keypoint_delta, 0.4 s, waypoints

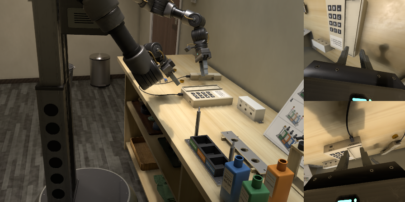R 144 524 1476, 60 77 20, -26 -4 96, 34. L 302 512 1584, 15 85 -50, -15 52 84, 34. Base. Camera 615, 2 40 92, 100 -5 0

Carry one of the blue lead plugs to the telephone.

R499486486526466555538421546 L435499521491509535435529533 B500500500
